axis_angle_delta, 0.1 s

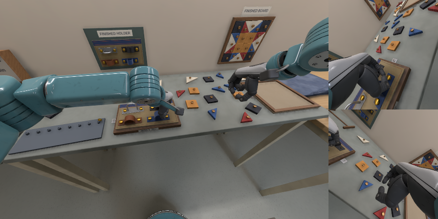R 473 -309 132, 0 0 -100, 100 0 0, 4, tips 18 33 107, 18 61 108, 6 44 74. L 504 -63 46, 0 0 -100, -89 46 0, 0, tips 18 -37 106, 19 -52 108, 7 -43 74. Base. Head -9 46. Camera 207 -12 381, 69 -11 -72, -15 -99 0

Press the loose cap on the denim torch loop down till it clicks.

right gripper: 0.4; thumb: 0.0 0.0 0.0; index: 0.0 0.0 0.0; middle: 0.0 -0.1 0.0
left thumb: 0.0 -0.5 0.0; index: 0.0 0.1 0.0; middle: 0.0 0.0 -0.1
